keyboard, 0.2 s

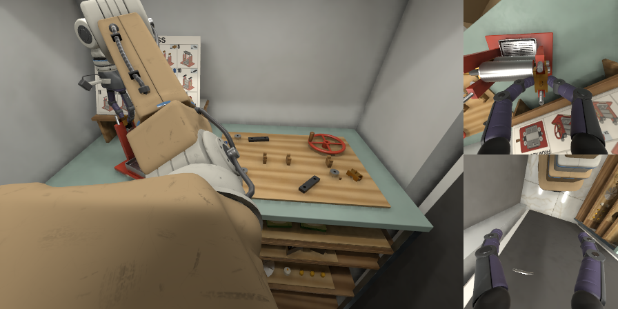R 350 181 -248, 0 100 0, -17 0 99, 126, tips 0 -74 146, 0 74 147. L -343 292 600, 1 100 0, -86 1 52, 17, tips 0 17 146, 0 -16 146. Base. Head 80 36. Camera 479, 0 59 81, 100 0 0

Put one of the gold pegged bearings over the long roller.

L> f4 x15
